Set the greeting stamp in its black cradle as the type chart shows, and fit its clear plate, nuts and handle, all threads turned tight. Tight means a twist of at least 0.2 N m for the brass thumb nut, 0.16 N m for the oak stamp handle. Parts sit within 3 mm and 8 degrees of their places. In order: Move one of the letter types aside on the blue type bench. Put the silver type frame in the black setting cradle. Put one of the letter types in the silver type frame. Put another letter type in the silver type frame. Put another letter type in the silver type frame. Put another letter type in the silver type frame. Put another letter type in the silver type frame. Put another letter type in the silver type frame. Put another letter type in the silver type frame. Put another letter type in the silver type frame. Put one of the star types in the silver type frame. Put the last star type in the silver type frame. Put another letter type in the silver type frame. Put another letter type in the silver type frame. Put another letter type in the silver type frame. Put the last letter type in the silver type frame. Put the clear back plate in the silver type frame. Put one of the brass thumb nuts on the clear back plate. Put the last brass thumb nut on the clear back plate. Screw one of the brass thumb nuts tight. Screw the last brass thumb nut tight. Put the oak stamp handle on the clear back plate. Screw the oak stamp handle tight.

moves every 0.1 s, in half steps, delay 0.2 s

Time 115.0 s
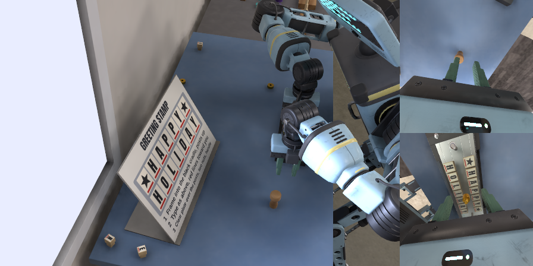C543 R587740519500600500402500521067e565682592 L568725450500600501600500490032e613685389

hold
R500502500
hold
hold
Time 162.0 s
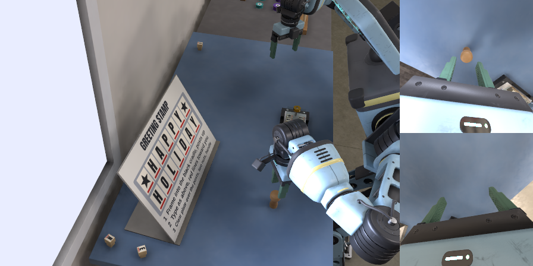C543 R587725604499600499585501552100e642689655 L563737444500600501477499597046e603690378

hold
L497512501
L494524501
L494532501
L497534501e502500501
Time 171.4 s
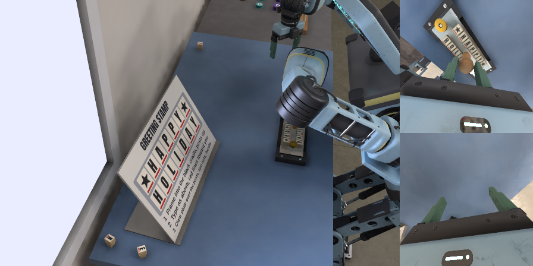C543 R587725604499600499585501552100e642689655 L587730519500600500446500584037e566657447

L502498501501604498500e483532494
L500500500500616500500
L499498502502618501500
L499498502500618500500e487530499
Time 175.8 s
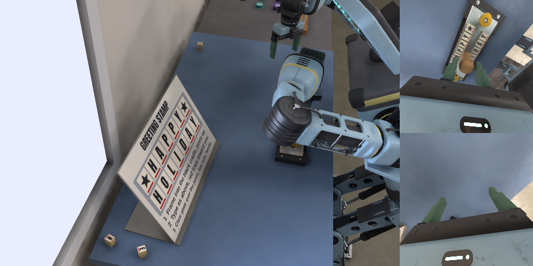C543 R587725604499600499585501552100e642689655 L587730519499600500597501524038e560671447

L500500500501384498500
L501498498500384500500
L500500500500382500500e513468501
L500500500500384500500
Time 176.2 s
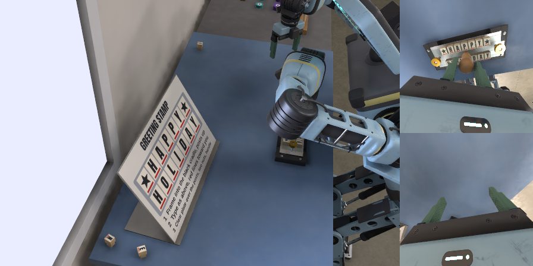C543 R587725604499600499585501552100e642689655 L587730519500600501552499585038e562666446

L500500500500384500500
L500500500500384500500e517466504
L500500500501386498481
L500498500500454500500
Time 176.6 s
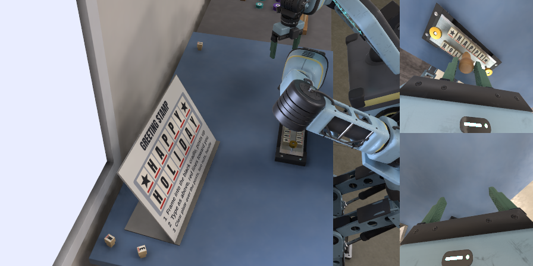C543 R587725604499600499585501552100e642689655 L587730519499600501466499594038e565659447

L500500500500548500500e492514497
L500500500500604500500
L500500500500616500500e483534496
L500500500500618500500
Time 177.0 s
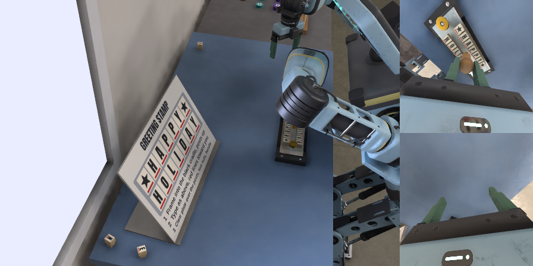C543 R587725604499600499585501552100e642689655 L587730519499600501471499596030e565659447

L500500500500618500500e487530499
L500500500500618500500
L500500500500616500500
L500500500500616500500e490528501
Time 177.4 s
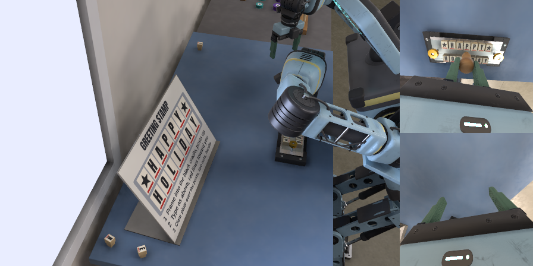C543 R587725604499600499585501552100e642689655 L587730519499600501556500583030e562666446

L500500500500618500500
L500500500501618498500e493526500
L500500500501618498500
L502500501500616500500
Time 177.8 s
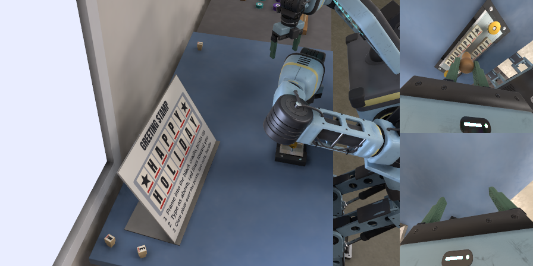C543 R587725604499600499585501552100e642689655 L587730519499600501598501518030e560671447

L502500501500616500500e494524506
L499500502500618500500
L499500502500616500500
L500500500500618500500e496520502
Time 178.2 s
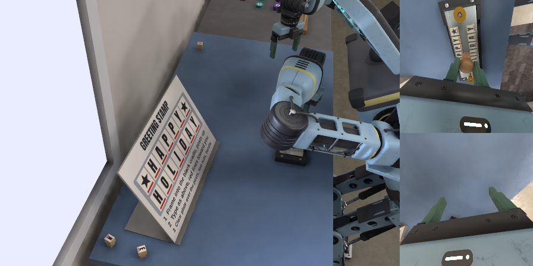C543 R587725604499600499585501552100e642689655 L587730519499600501576501435030e559676447

L500500500500616500500
L502500501500616500500
L501498503500618500500e497518505
L499498502500616500500
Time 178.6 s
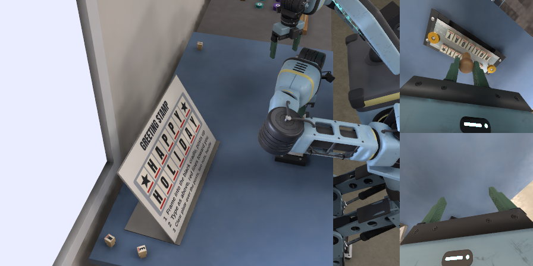C543 R587725604499600499585501552100e642689655 L587730519499600501497501400030e557682448

L500500500500616500500
L500500500500618500500e498518503
L499498502500616500500
L499498502500582500500
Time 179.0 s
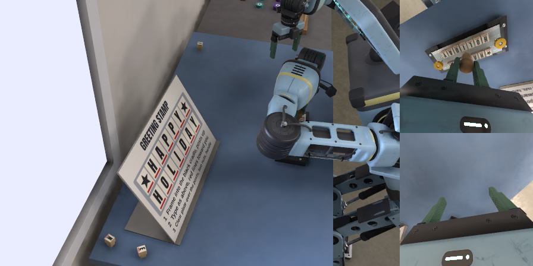C543 R587725604499600499585501552100e642689655 L587731519500600501420500440030e557687449

L499498502500534500500
hold
hold
L500498500500450500510
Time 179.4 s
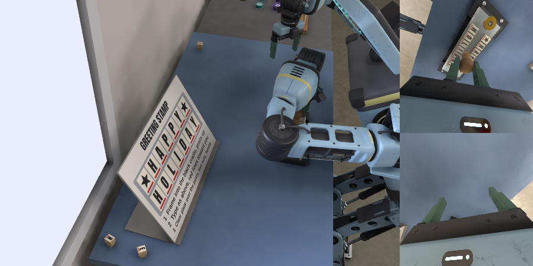C543 R587725604499600499585501552100e642689655 L587731519500600500401500484030e556690449

L500498500500400500508e502482497
L500500500500382500500
L500500500500382500500e503476495
L500502500500384500500
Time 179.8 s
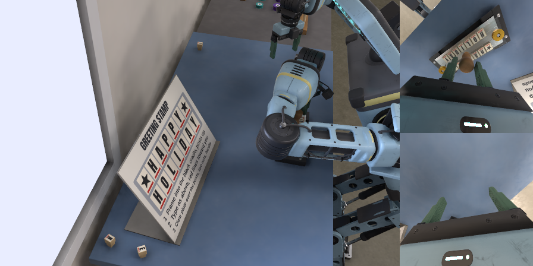C543 R587725604499600499585501552100e642689655 L587730519500600500420500440038e557688449

L500500500500382500500
L500500500500382500500e505474496
L500500500500384500500
L501500498500384500500
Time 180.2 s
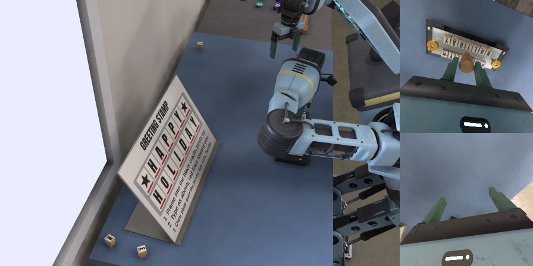C543 R587725604499600499585501552100e642689655 L587730519500600501497501400038e557684448

L500500500500382500500
L500500500498384499500e505472496
L500500500499384497500
L500500500500382500500
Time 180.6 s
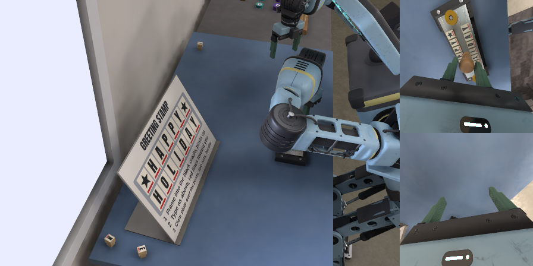C543 R587725604499600499585501552100e642689655 L587731519499600501576501435038e558678447

L500500500500382500500e508472498
L500498500500384500500
L500500500500384500500
L500500500500384500500e510472499
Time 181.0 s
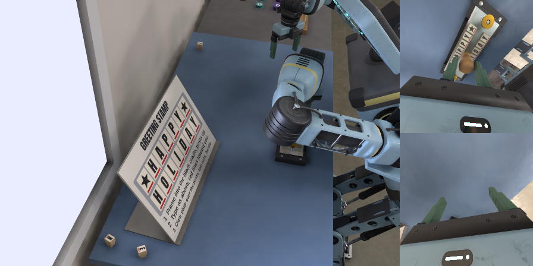C543 R587725604499600499585501552100e642689655 L587730519500600501598500520038e560672447

L500500500500382500500
L500500500500382500500
L500500500501384498500e513470499
L500500500500384500500
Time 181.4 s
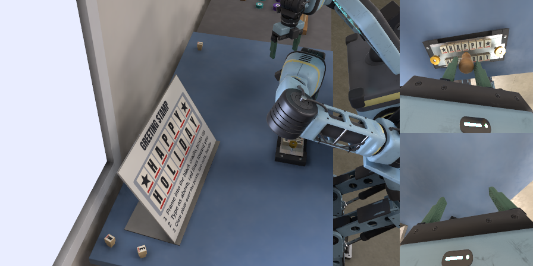C543 R587725604499600499585501552100e642689655 L587731519499600500546500589038e562666447

L501500498500384500500
L500500500500382500500e518464502
L498500499500398500481
L500498500500482500500
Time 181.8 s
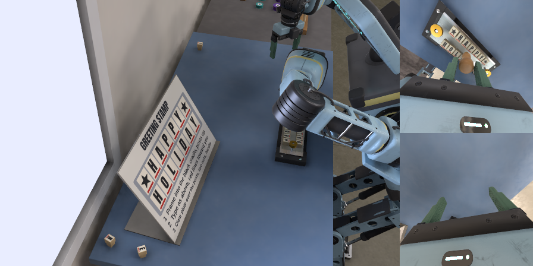C543 R587725604499600499585501552100e642689655 L587731519500600500450499587038e566657447

L500500500501572498500
L500500500501610498500e485532497
L500500500500618500500
L502500501500620500500
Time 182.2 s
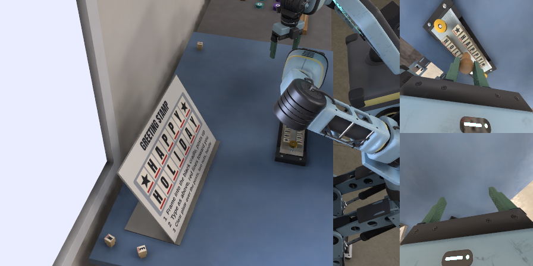C543 R587725604499600499585501552100e642689655 L587731519500600501466499594030e565659446

L502500501500618500500e487530501
L500500500500616500500
L500500500500618500500e489526498
L500498500501618498500
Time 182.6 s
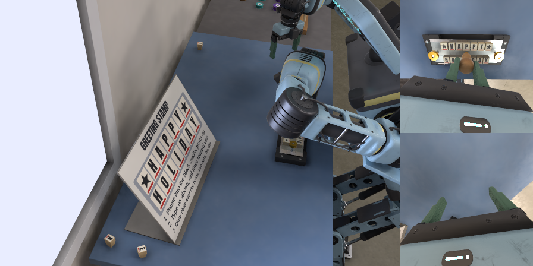C543 R587725604499600499585501552100e642689655 L587731519499600500552500585030e562665447

L500498500501616498500
L500500500500618500500e492528502
L500500500500616500500
L500500500500618500500e494520501
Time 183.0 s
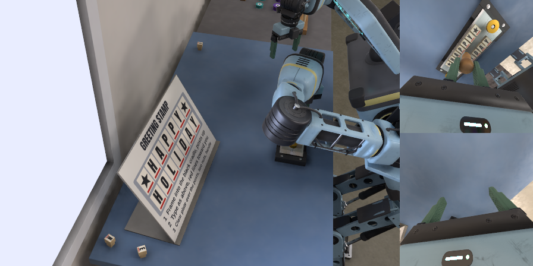C543 R587725604499600499585501552100e642689655 L587731519500600500600500501030e559673447

L499498502501618498500
L499500502500616500500
L500500500502616501500e497522505
L500500500500618500500
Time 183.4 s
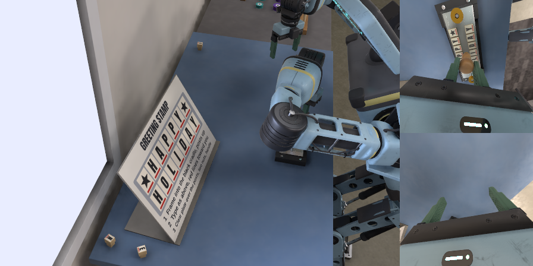C543 R587725604499600499585501552100e642689655 L587731519500600500564500423030e558679447

L500498500500618500500
L499500502500616500500e497516505
L499500502500616500500
L499500502500616500500
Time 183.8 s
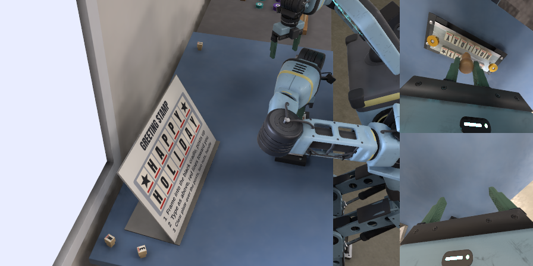C543 R587725604499600499585501552100e642689655 L587731519500600501490501401030e557683448

L499498502500608500500e498514503
L499498502502568501500
hold
hold
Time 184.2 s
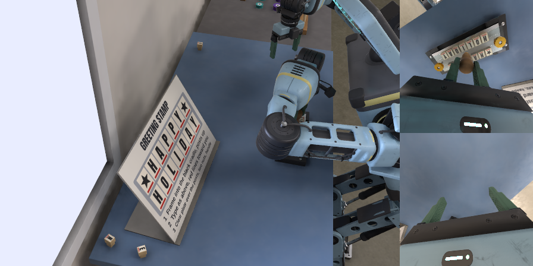C543 R587725604499600499585501552100e642689655 L587731519500600500419500441030e557687448

L499498502500500500500
hold
hold
L501498503502548501500
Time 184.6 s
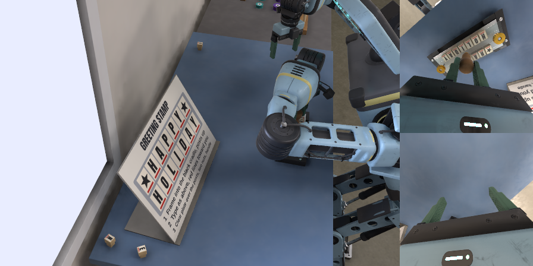C543 R587725604499600499585501552100e642689655 L587731519500600500418500443030e557687448

L501498503502582501510
L501498503500516500508
L499500502500428500500e503482499
L500502500500390500500
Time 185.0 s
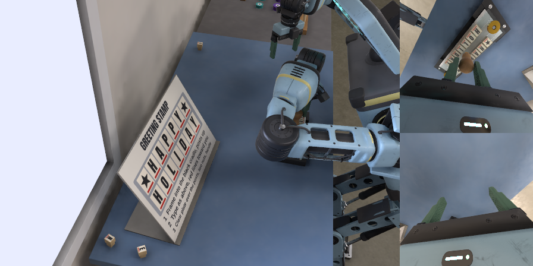C543 R587725604499600499585501552100e642689655 L587731519500600501406500466038e556689449

L501500498500384500500
L501500498500382500500
L500500500500382500500e502476494
L500500500500384500500
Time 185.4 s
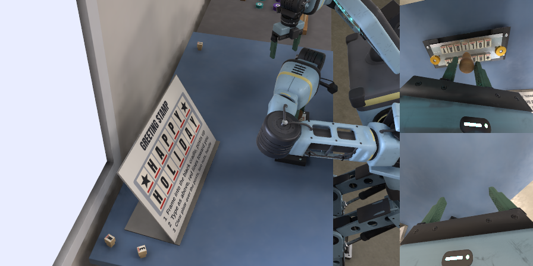C543 R587725604499600499585501552100e642689655 L587731519500600500454500411038e557686449

L500500500500382500500
L500500500501382498500e507474497
L500500500500382500500
L500498500500382500500
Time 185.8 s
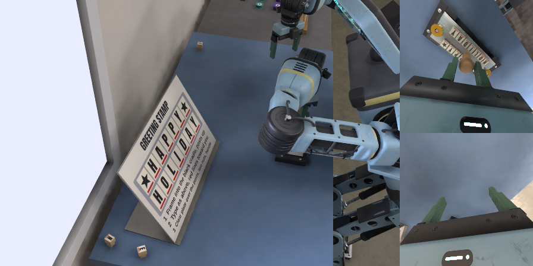C543 R587725604499600499585501552100e642688655 L587731519500600501541501409038e557681448

L500498500501384498500
L498500499498384499500e507472497
L500500500498384499500
L500500500500384500500
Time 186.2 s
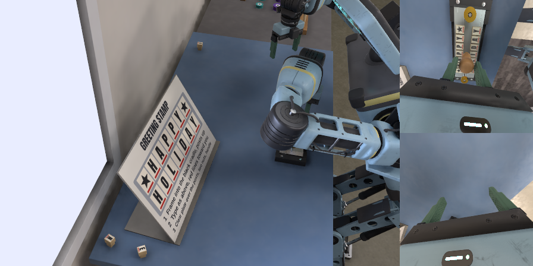C543 R587725604499600499585501552100e642689655 L587731519500600501597500475038e559676447

L501500498500382500500e508476498
L500500500500382500500
L500500500500384500500e511468498
L500500500500384500500
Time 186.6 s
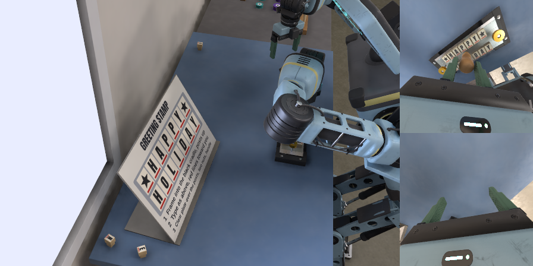C543 R587725604499600499585501552100e642689655 L587731519500600500580500560038e560670447

L500500500500384500500
L500500500500384500500e514466500
L500500500500384500500
L500500500500382500500
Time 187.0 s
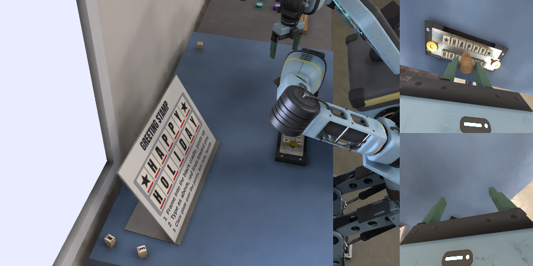C543 R587725604499600499585501552100e642689655 L587731519500600500493500600038e564662447

L500500500500398500481
L500500500500482500500e504490498
L500500500500572500500
L500500500501610498500
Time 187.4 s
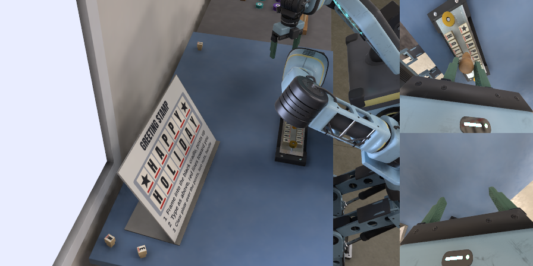C543 R587725604499600499585501552100e642689655 L587731519500600500435500576031e566657447

L500500500501618498500e484534495
L500500500502616501500
L500500500502616501500
L500500500501618498500e489528498
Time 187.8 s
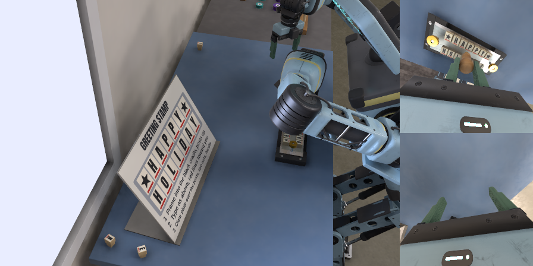C543 R587725604499600499585501552100e642689655 L587731519500600500521500598030e563664447

L499500502501618498500
L502500501503618499500
L502500501503616499500e493526500
L500500500501616498500
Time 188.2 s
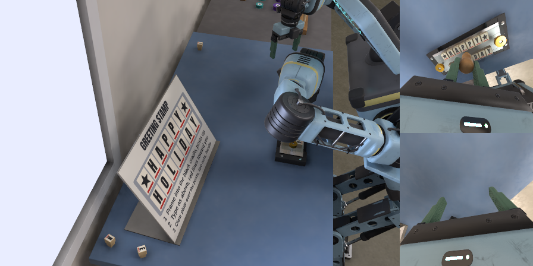C543 R587725604499600499585501552100e642689655 L587731519499600500590500544030e560671447

L499500502500616500500
L500500500500618500500e493526503
L500500500500616500500
L500500500500616500500e495524504
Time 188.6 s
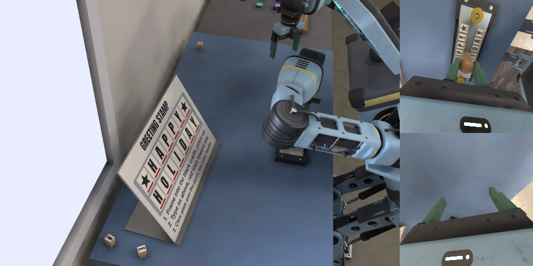C543 R587725604499600499585501552100e642689655 L587731519499600500595501468030e559675447

L500498500500618500500
L499498502500618500500e496518502
L501498503500616500500
L501500503500616500500
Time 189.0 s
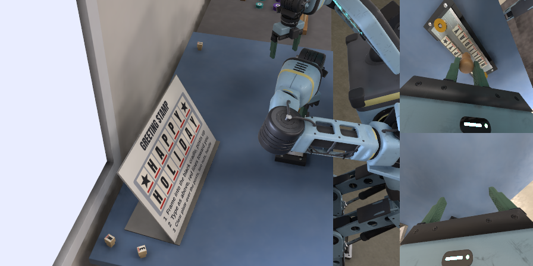C543 R587725604499600499585501552100e642689655 L587731519499600501534501406030e558681447

L500500500500616500500e498518506
L500498500500618500500
L499498502500610500500
L499498502500566500500
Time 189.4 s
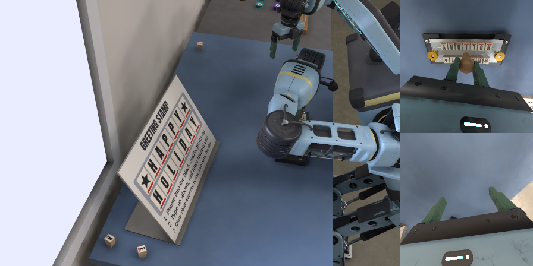C543 R587725604499600499585501552100e642689655 L587731519500600501448500415030e557685448

L499498502500524500500
hold
hold
L500498500500500500512
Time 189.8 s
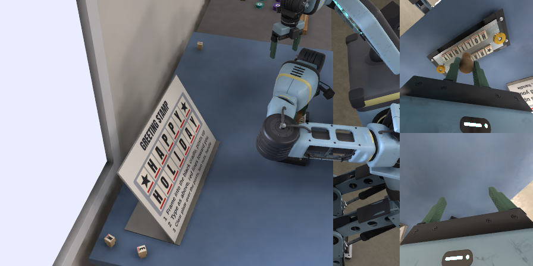C543 R587725604499600499585501552100e642689655 L587731519500600500418500443030e556688449

hold
L500500500
hold
L500498500
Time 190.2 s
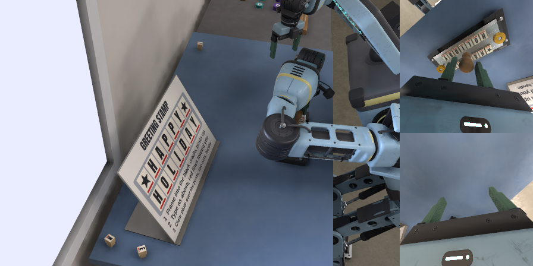C543 R587725604499600499585501552100e642689655 L587731519500600500418500443042e556688449

L500484500
L499468497500498500540e504472498
L492452483500496500540
L483446463500492500540
L467468433500486500535
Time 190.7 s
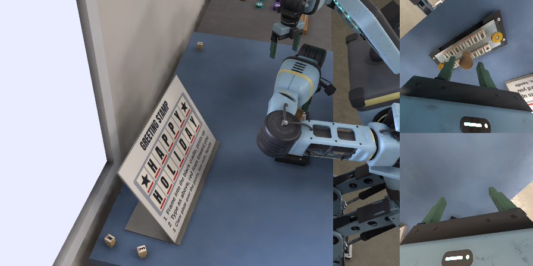C543 R587725604499600499585501552100e642689655 L587726518500600500419500442058e557685449

L454496409500480500500
L450508397500476500500
L450510397500476500500e541518381
L451510399500478500500e550518389
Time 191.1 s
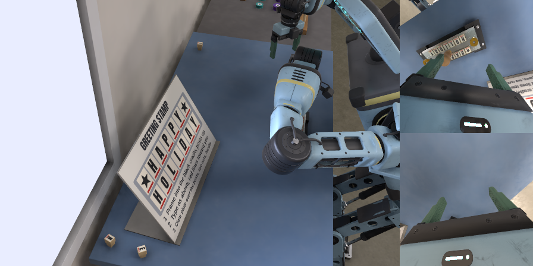C543 R587725604499600499585501552100e642689655 L579721502500600501426500432100e559684432

L451510399500478500500e557520396
L449510398500476500500e562520407
L452512400498478499500e564518415
L457510411497480501500e558514432
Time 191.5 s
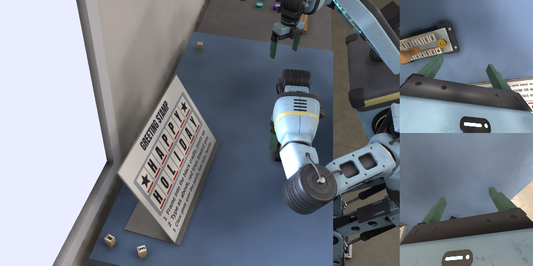C543 R587725604499600499585501552100e642689655 L567723479500600502440501420100e570689407

L462508426499484502500e550510449
Re500494500 L472504447500488500500e535504468
L482502465500492500500
L491502485
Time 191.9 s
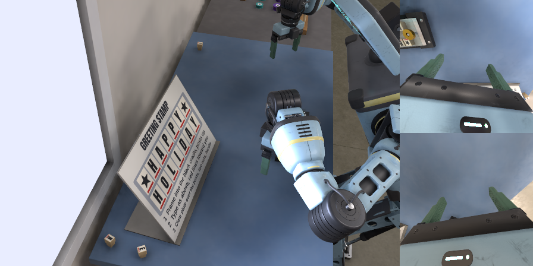C543 R587725604499600499585501552100e642689655 L558725459500600501452501412100e584692390

L498502496
hold
hold
hold
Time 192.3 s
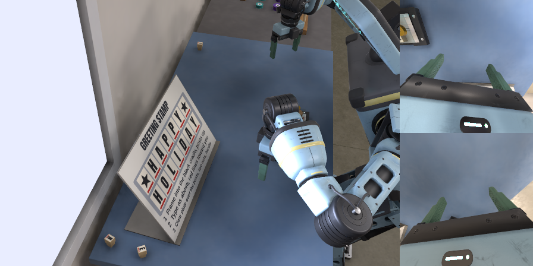C543 R587725604499600499585501552100e642688655 L557725457500600501453501412100e586692388

hold
hold
hold
hold
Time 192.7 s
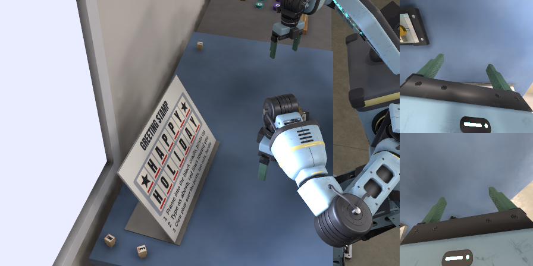C543 R587725604499600499585501552100e642688655 L557725457500600501453501412100e586692388

hold
